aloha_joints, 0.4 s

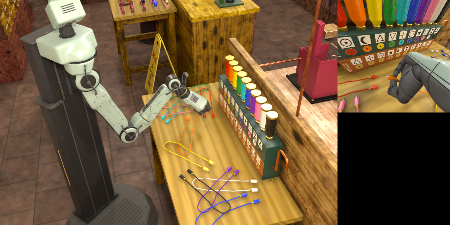R joints -64 15 118 -15 -97 62, 349 502 115, -16 41 -90, 99 10 -13, 1, tips 23 41 128, 24 68 131, 8 54 76, -14 52 67. Torso joints 573. Base. Camera 1251 -811 1331, -52 60 -61, 78 62 -6
[-1.115, 0.264, 2.052, -0.253, -1.701, 1.078, 0.01, 0.023, 0.041, 0.128, 0.024, 0.068, 0.131, 0.008, 0.054, 0.076, -0.014, 0.052, 0.067, 0.573, 0.000, 0.000, 0.000]

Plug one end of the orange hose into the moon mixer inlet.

[-1.041, 0.347, 1.921, -0.394, -1.719, 1.244, 0.00, 0.025, 0.061, 0.117, 0.029, 0.047, 0.117, 0.008, 0.054, 0.076, -0.014, 0.052, 0.067, 0.573, 0.000, 0.000, 0.000]
